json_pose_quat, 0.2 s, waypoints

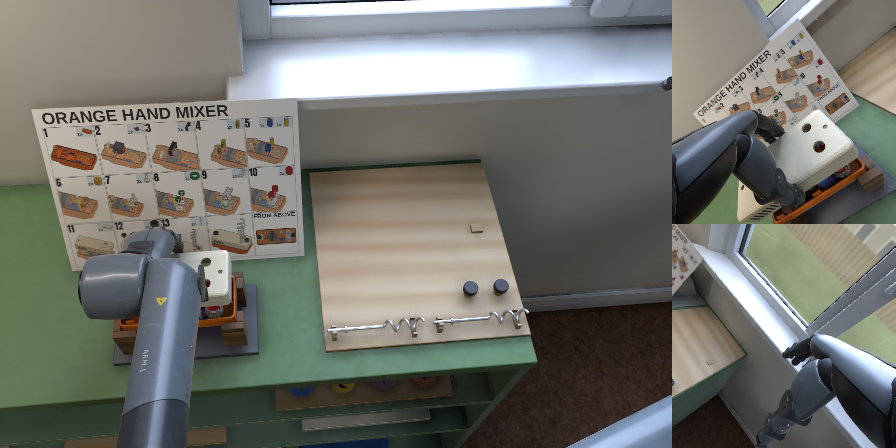R 421 -331 405, 0 0 -100, 100 0 0, 96, tips 17 -13 122, 29 106 123, 6 107 125, -18 107 121. L 583 409 177, 2 -1 -100, -95 32 -2, 73, tips 16 -3 124, 28 -93 125, 6 -93 125, -14 -43 57. Camera 104 381 1011, 48 -24 -84, -41 -91 4
{"right": {"position": [0.421, -0.331, 0.405], "rotation": [0.001, -0.709, -0.705, 0.000], "gripper": 0.096, "thumb": [0.017, -0.013, 0.122], "index": [0.029, 0.106, 0.123], "middle": [0.006, 0.107, 0.125], "ring": [-0.018, 0.107, 0.121]}, "left": {"position": [0.583, 0.409, 0.177], "rotation": [0.004, -0.584, 0.812, -0.010], "gripper": 0.073, "thumb": [0.016, -0.003, 0.124], "index": [0.028, -0.093, 0.125], "middle": [0.006, -0.093, 0.125], "ring": [-0.014, -0.043, 0.057]}}

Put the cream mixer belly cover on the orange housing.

{"right": {"rotation": [0.000, -0.707, -0.707, 0.000], "index": [0.029, 0.106, 0.124]}, "left": {"position": [0.582, 0.409, 0.173], "rotation": [0.012, -0.587, 0.809, -0.005], "gripper": 0.058, "thumb": [0.017, -0.018, 0.124], "index": [0.027, -0.086, 0.125], "middle": [0.006, -0.087, 0.124], "ring": [-0.013, -0.043, 0.057]}}
